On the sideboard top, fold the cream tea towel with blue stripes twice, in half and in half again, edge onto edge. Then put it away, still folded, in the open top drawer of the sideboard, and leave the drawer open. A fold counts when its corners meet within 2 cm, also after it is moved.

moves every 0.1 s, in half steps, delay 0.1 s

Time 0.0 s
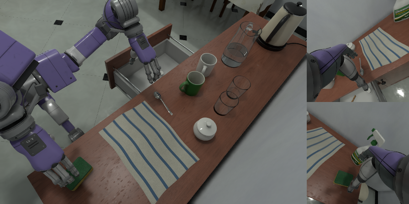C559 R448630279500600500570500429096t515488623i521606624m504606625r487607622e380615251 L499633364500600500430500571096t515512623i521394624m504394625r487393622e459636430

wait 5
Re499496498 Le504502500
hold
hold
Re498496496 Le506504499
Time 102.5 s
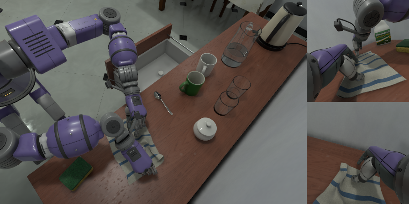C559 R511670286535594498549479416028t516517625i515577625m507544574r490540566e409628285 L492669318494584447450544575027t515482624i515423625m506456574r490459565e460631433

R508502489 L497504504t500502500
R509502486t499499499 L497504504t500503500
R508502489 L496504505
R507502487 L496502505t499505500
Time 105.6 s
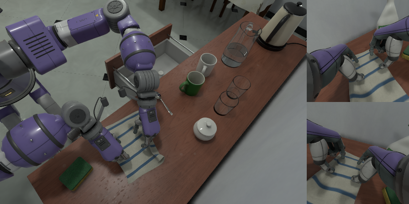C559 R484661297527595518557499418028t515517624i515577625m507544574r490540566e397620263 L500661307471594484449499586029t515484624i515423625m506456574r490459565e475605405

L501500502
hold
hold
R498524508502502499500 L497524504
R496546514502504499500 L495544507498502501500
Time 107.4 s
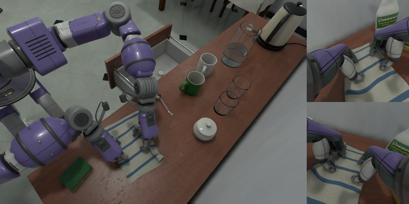C559 R484671299528594518556500417029t515516624i515577625m507544574r490540566e397625263 L499671308471594483451500587029t515483625i515423625m506456574r490459565e476609405

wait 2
R501498502t500501500i501499500 L500498500t500498499i500501500
R499496503t501512498i502488498m500500499r500500499 L498496501t501487498i501511499m500500499r500500499
Rt500502500i500498500m499500500r500500501 L497498504t500497500i500502500m500501500r500500501
R498500501t500510499i500491499r500500499 L497500504t500492499i501508499r501500500
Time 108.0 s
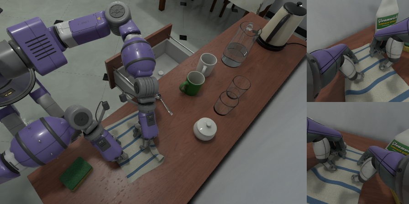C559 R484671299528594518556500417018t516523623i516570624m506544573r490540566e397625263 L499670308471594483451500587018t516476624i516430625m506456574r490459565e475608406

R498504501t499497501i499503501m500500501r500500501 L499502503t499503501i499498501m500500501r500500501
R500506500 L500506500
R500508500 L500510500
R500510500 L500512500i500499500
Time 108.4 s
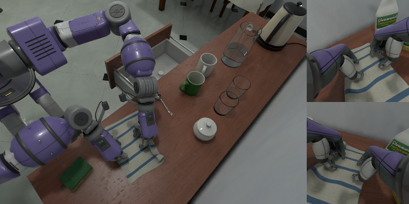C559 R484672299528594518556500417022t515521624i515573625m506544574r490540566e397626263 L498671308471594483451500587021t515478625i515428626m506457574r490459566e475609406

R500510500 L500510500
R500510500i500501500 L500508500
hold
hold
L500500500
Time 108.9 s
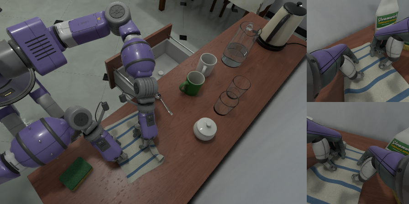C559 R483672299528594518556500417022t515521624i515573625m506544574r490540567e397626263 L499672308471594483451500587022t515478625i515428626m506456575r490459566e476609405

L498494501t500501500
Rt500498500 L498494501t500501499
L499498503
L499506503
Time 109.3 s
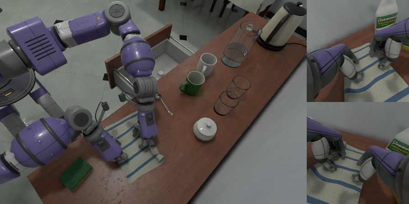C559 R484672299528594518556500417022t515521624i515573625m506544574r490540567e397626263 L498671309471594483451500587022t515479624i515428626m506456575r490459566e475609406

Ri499502501 L501510502
L501510502t500500501
Rt499499501 L502506499
hold
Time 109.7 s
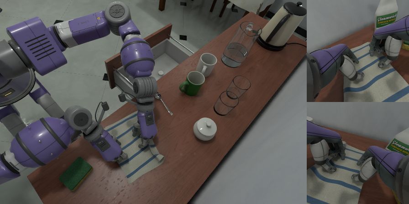C559 R483672299528594518556499417023t515520624i515573626m506544574r490540567e397626263 L498672309471594483451500587022t516479624i515428626m506456575r490459566e475609406

Ri499502500
Rt499498500 L500508500t499499500
Ri499502500
Rt500503500i500497500 Lt499496500i500504500
Rt500505500i500495500 Lt500494500i500506500
hold
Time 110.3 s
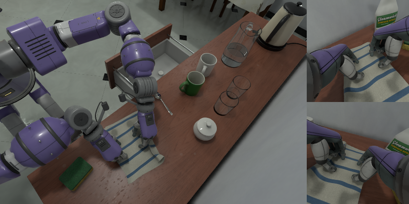C559 R484672299528594518556499417022t515521625i515573626m506544574r490540567e397626263 L498672309471594483451500587021t516479625i515429626m506456575r490459566e475609406

Rt500506500i500494500 Lt499494500i500506500
Rt500506500i500494500 Lt499494500i500506500
Ri500493500 Lt498494500i500507500
Rt499506499i500493499 Lt499493499i501507499
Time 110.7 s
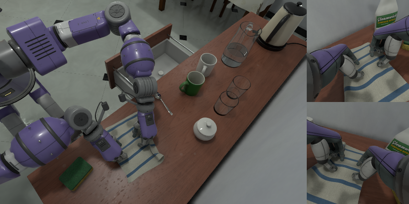C559 R484672299528594518556499417014t516527625i515569626m506544574r490540567e397626263 L498672309471594483451500587014t517475625i515436626m506456575r490459566e475609406

Rt499506499i500497499 Lt499492499i501507499
Li501506500
Rt499504500 Lt498494499
Rt499503500 Lt498494499i500505500
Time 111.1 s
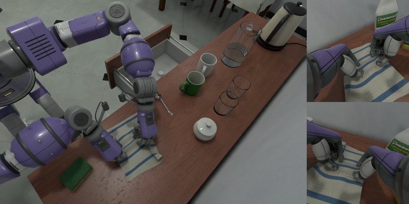C559 R484672299528594518556499417008t516532624i515566625m506544574r490540567e397626263 L498672309471594483451500587005t517470625i516443626m506456575r490459566e475609406

Rt499504500i499500500 Lt498499499i501507499
Rt499505500 Li501507499
Rt499505500
Rt499505500 Lt499493499i501506498m500500499
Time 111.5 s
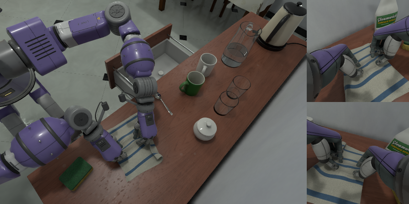C559 R484672299528594518556499417005t516535625i515566625m506544574r490540567e397626263 L498672309471594483451501587004t516470624i517447626m506456575r490459566e475609406

Rt499506499 Lt499489498i501509497m500500497r500500497
R500510500t499506499 Lt500485496i502512495
Rt499506499 Lm500500497
Lm500500497r500500497
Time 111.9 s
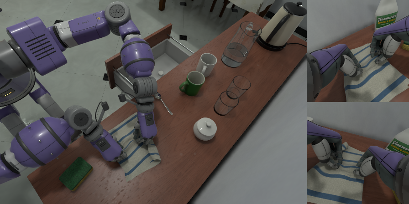C559 R484672299528594518556499417000t516540625i515566625m506544574r490540567e397626263 L498672309471594483451500587000t517465624i517450625m506456572r490459564e475609406

Rt499505500 L501506502m500500497
Rt499505500 Lm500500497r500500497
Lm500500497r500499497
Ri500499500 Lm500500497
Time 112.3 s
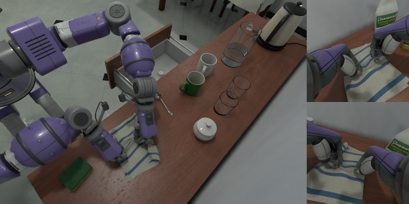C559 R483672299528594518556499417000t516543625i515567625m506544574r490540567e397626263 L498672309471594483451500587000t517465624i517450625m506456568r490459560e475609406

Rt500506497i501494499m500500499r500500499 Lm500500497r500499497
Rt500512496i501488497m500500497r500500497 Lm500500497
Rt500513495i502486496 Lr500499498
Ri501488497m500500497r500500497 Lm500499498r500499498
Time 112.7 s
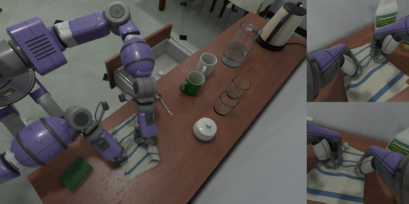C559 R484672299528594518556499417000t516548624i515563625m506544573r490540565e397626263 L498672309471594483451500587000t517465624i517450625m507456564r490458557e475609406

Rm500500497r500500497
Rm500500497r500500497
Rm500500497r500500497
Rm500500497r500500497
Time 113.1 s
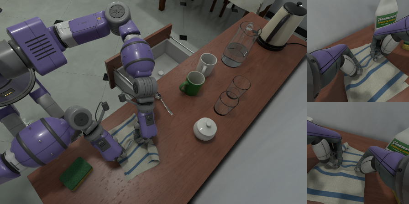C559 R484672299528594518556499417000t516548624i515563625m507544569r490540561e397626263 L498672309471594483451500587000t517465624i517450625m506455563r490457555e475609406

Rm500500497
Rm500500497r500501497
Rm500500497
Rm500500497
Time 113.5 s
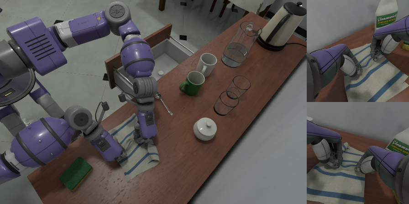C559 R484672299528594518556499417000t516548624i515563625m507544566r490541558e397626263 L498672309471594483451500587000t517465624i517450625m506455563r490457555e475609406

R500506500m500501498r500501499 L501504502
R500496500 L501494502500498500500
R500484500501498502500r500501499 L500482500500496500500
R500472500502488499500r500501499 L500470500500486500500e494492510
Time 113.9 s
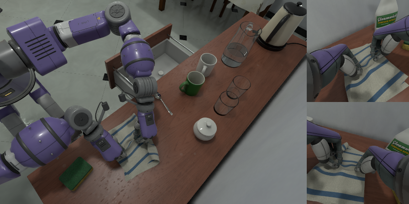C559 R484671299528594518556500417000t516548624i515562625m507545563r490542556e397625263 L498671309471594483449500586000t517465624i517450625m506455563r490457555e475609407

R499464498501476497500 L500464500499476503500e491488514
R499462498501470497500 L500464500499470503500e491488514
R499466498502470499500 L498466501498470501500e491484512
R500480500502480499500 L498478501498480501500
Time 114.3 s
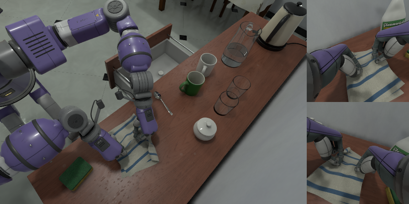C559 R483664299525594523569499427000t516548624i515562625m507545563r490543555e394622259 L498664309473594478436500577000t517465624i517450625m506455563r490457555e473606410

L500492500
R502498499500498500500
hold
hold
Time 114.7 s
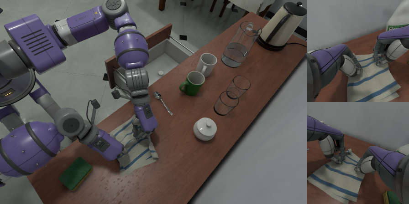C559 R484663299524594525573500432000t516548624i515562625m507545563r490543555e393622258 L498662309474593475431500573000t517465624i517450625m506455563r490457555e473605410

hold
hold
R497478506502498504500 L496478505504502503500
R492454511506496506500 L491456509506504503500
R490440515506496506500 L489440513509506504500
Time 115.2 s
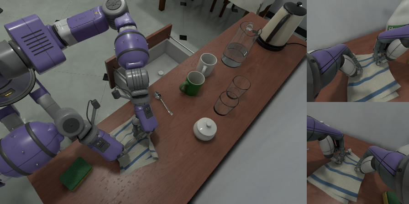C559 R483659300522594526574501433000t516548624i515562625m507545563r490543555e393619258 L498659310473594477432498573000t517465624i517450625m506455563r490457555e472604411

R489442513507496508500 L487442514510506506500
R490442515505496509500 L489442513507506505500
R490440515505496509500 L491440512507506505500
R490442515505496509500 L489444513507506505500
